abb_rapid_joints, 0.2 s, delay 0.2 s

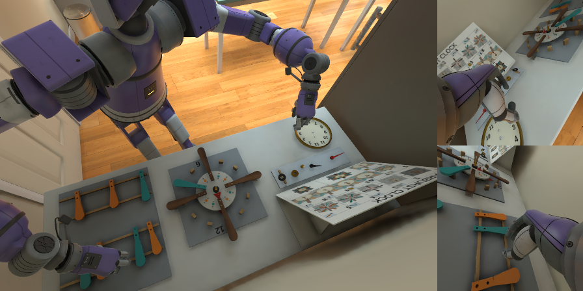R joints 94 104 -110 110 114 -22 -50, 318 -429 57, -1 0 -100, 87 50 -1, 29, tips 15 25 125, 24 68 125, 6 69 126, -10 40 66. L joints 48 63 -24 96 90 -67 -41, 476 317 119, 0 0 -100, -59 81 0, 21, tips 17 -21 107, 17 -72 108, 6 -43 74, -10 -40 66. Torso joints 460. Base. Camera 540 -245 785, -29 38 -88, 76 65 3
T_ROB_R: MoveAbsJ [93.9,103.8,-109.6,110.4,114.5,-22.2,-49.6], vmax, fine, tool0;
T_ROB_R: g_MoveTo 28.5;
T_ROB_R: Set_thumb [14.6,24.9,124.5];
T_ROB_R: Set_index [23.6,68.1,125.1];
T_ROB_R: Set_middle [6.1,68.7,125.6];
T_ROB_R: Set_ring [-9.8,40.4,65.8];
T_ROB_L: MoveAbsJ [47.6,63.4,-24.3,96.4,89.9,-66.7,-41.5], vmax, fine, tool0;
T_ROB_L: g_MoveTo 21.4;
T_ROB_L: Set_thumb [16.9,-21.4,106.6];
T_ROB_L: Set_index [16.8,-72.2,107.9];
T_ROB_L: Set_middle [6.3,-43.3,73.8];
T_ROB_L: Set_ring [-10.1,-39.9,65.9];
Set_torso [460.4];
Set_base [0.0,0.0,0.0];

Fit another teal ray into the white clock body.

T_ROB_R: MoveAbsJ [105.8,105.0,-118.4,91.4,137.4,-49.5,-96.1], vmax, fine, tool0;
T_ROB_R: g_MoveTo 28.6;
T_ROB_R: Set_thumb [14.8,24.7,124.5];
T_ROB_R: Set_middle [6.1,68.8,125.6];
T_ROB_R: Set_ring [-9.9,40.8,65.6];
T_ROB_L: g_MoveTo 21.7;
T_ROB_L: Set_thumb [17.0,-20.7,106.6];
T_ROB_L: Set_index [16.8,-72.3,107.8];
T_ROB_L: Set_middle [6.3,-43.5,73.3];
T_ROB_L: Set_ring [-10.0,-39.9,66.0];
Set_base [0.1,0.0,0.0];
